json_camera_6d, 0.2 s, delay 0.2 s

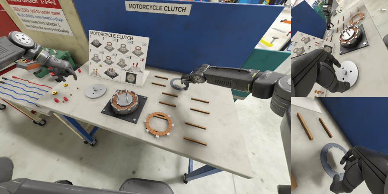R 244 -68 708, 0 65 76, -11 -76 64, 18, tips 14 18 90, 14 61 92, 5 36 63, -8 34 55, -18 33 50. L -389 -92 560, 0 66 75, -98 14 -13, 27, tips 13 -12 105, 13 -66 105, 5 -36 62, -8 -34 56, -18 -33 50. Base. Camera 510, 0 -66 -75
{"right": {"position": [0.244, -0.068, 0.708], "rotation": [-0.994, 0.079, -0.073, -0.108, -0.758, 0.644], "gripper": 0.018, "thumb": [0.014, 0.018, 0.090], "index": [0.014, 0.061, 0.092], "middle": [0.005, 0.036, 0.063], "ring": [-0.008, 0.034, 0.055], "little": [-0.018, 0.033, 0.050]}, "left": {"position": [-0.389, -0.092, 0.560], "rotation": [0.196, 0.734, -0.650, -0.981, 0.145, -0.132], "gripper": 0.027, "thumb": [0.013, -0.012, 0.105], "index": [0.013, -0.066, 0.105], "middle": [0.005, -0.036, 0.062], "ring": [-0.008, -0.034, 0.056], "little": [-0.018, -0.033, 0.050]}, "base": [0.000, 0.000, 0.000]}

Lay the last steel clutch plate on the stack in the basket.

{"right": {"position": [0.234, -0.064, 0.711], "rotation": [-0.999, -0.038, 0.031, 0.049, -0.755, 0.654], "gripper": 0.018, "thumb": [0.014, 0.018, 0.090], "index": [0.013, 0.061, 0.092], "middle": [0.005, 0.036, 0.063], "ring": [-0.008, 0.034, 0.055], "little": [-0.017, 0.033, 0.049]}, "left": {"position": [-0.389, -0.092, 0.560], "rotation": [0.196, 0.734, -0.650, -0.981, 0.145, -0.132], "gripper": 0.026, "thumb": [0.013, -0.012, 0.105], "index": [0.013, -0.066, 0.105], "middle": [0.005, -0.036, 0.062], "ring": [-0.008, -0.034, 0.055], "little": [-0.018, -0.033, 0.050]}, "base": [0.000, 0.000, 0.000]}
